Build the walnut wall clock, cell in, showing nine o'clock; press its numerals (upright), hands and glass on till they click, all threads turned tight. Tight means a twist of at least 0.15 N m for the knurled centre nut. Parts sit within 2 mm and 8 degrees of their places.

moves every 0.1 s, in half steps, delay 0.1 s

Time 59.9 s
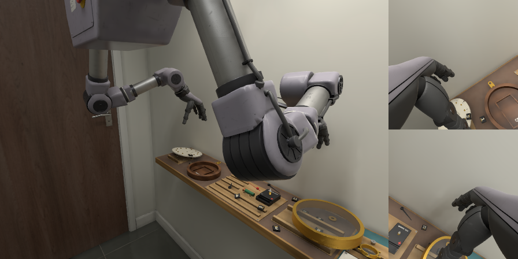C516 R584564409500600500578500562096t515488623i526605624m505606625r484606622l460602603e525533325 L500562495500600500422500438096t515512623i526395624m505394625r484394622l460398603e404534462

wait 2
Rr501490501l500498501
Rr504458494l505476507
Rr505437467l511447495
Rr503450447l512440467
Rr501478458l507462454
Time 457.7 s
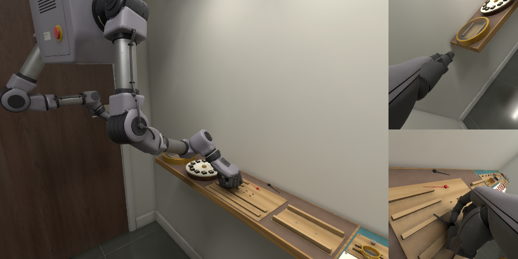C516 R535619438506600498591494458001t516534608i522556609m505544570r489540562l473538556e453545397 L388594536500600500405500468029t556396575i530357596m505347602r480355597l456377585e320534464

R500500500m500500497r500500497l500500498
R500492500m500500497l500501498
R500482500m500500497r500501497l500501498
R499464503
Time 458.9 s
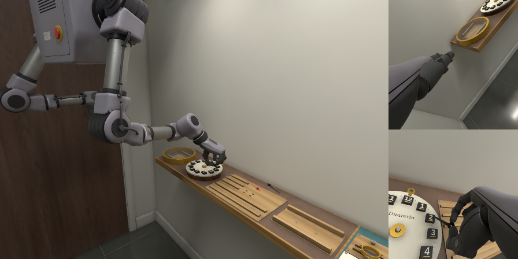C516 R519605464504600501598496518001t515535608i522556610m505545563r488543556l472540551e436545401 L387594536500600500405500468029t556396575i530357596m505347602r480355597l456377585e320534464

R459506573503458501500
R467512555503472501500
R478518535503484501500
R490514516
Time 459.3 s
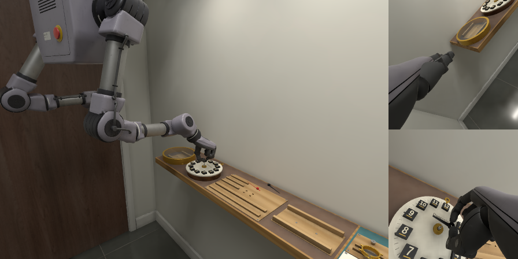C516 R513606475503600502592496538001t515535608i522556610m505545563r488543556l472540551e431546408 L387594536500600500405500468029t556396575i530357596m505347602r480355597l456377585e320534464

R497506505
R501500502500500500500
hold
hold
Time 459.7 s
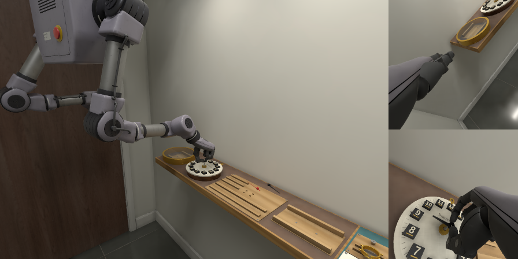C516 R512608476503600502592496540001t515535608i522556610m505545563r488543556l472540551e431546409 L388594536500600500405500468029t556396575i530357596m505347602r480355597l456377585e320534464

R500504500505498496500
R499506503509496495500
R496508501507496496500i499494497
R498510501
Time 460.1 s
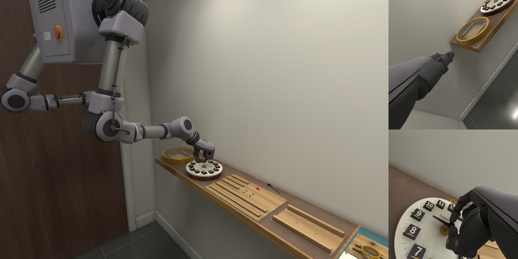C516 R512608477505600506591493541001t515535608i522556610m505545563r488543556l472540551e430545408 L387594536500600500405500468029t556396575i530357596m505347602r480355597l456377585e320534464

R500512500
R500510500
R500508500
R500508500
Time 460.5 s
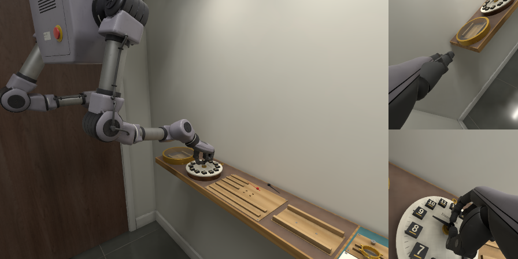C516 R512611477506600507591492542001t515534608i522556610m505545563r488543556l472540551e430545408 L388594536500600500405500468029t556396575i530357596m505347602r480355597l456377585e320534464

R500508500
R500506500
hold
R500500500
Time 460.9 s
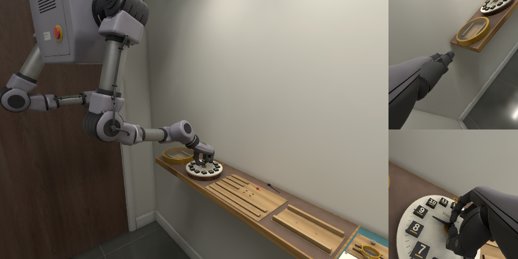C516 R512611477506600507591492542001t515534608i522556610m505545563r488543556l472540551e431545408 L388594536500600500405500468029t556396575i530357596m505347602r480355597l456377585e320533464

hold
hold
hold
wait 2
R499498498
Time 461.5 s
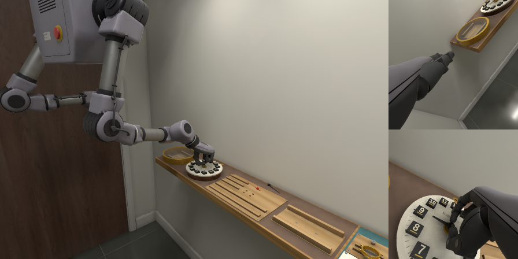C516 R512611477506600507591492542001t515534608i522556610m505545563r488543556l472540551e431546408 L388594536500600500405500468029t556396575i530357596m505347602r480355597l456377585e320534464

R499494498
hold
hold
hold
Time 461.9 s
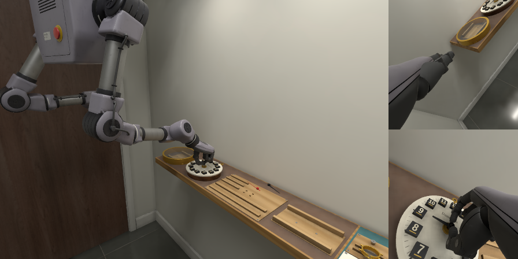C516 R512611476506600507591492542001t515534608i522556610m505545563r488543556l472540551e430545408 L388594536500600500405500468029t556396575i530357596m505347602r480355597l456377585e320534464

hold
R503500501497500503500
R503500501497500505500
R503502501
R502506499
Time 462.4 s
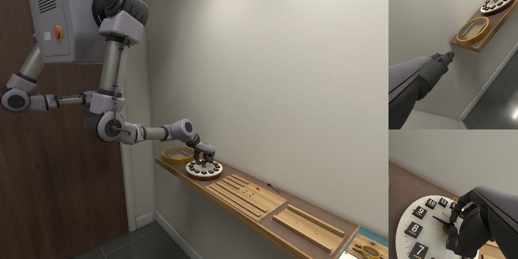C516 R512611477504600506591494542001t515534608i522556610m505545563r488543556l472540551e431546408 L388594536500600500405500468029t556396575i530357596m505347602r480355597l456377585e320534464

R500508500
hold
R500502500
hold
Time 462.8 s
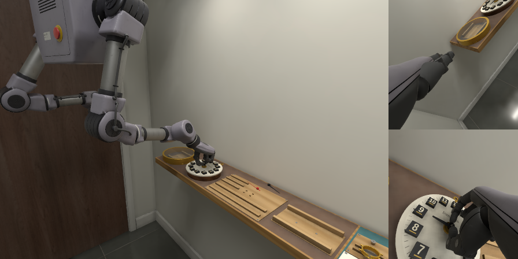C516 R512612477504600506591494542001t515534608i522556610m505545563r488543556l472540551e432546408 L388594536500600500405500468029t556396575i530357596m505347602r480355597l456377585e320534464

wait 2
Rt501503499i500497498
Rt499500500i500499500
Rt500499500i500501500
hold
Rt500497500i500504500m500499502r500499502l500499502
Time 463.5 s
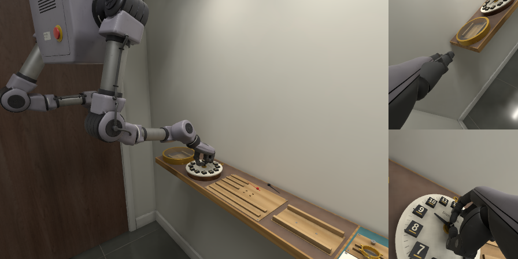C516 R512612477504600506591494542001t514534608i522556610m505545563r488543556l472540551e432546408 L388594536500600500405500468029t556396575i530357596m505347602r480355597l456377585e320534464

Rt501495500i501506500m500499506r500499505l500499504
Rt501497500m500498507r500498506l500499504
Rm500499507r500498506l500499505
Rm500500506r500499505l500499504
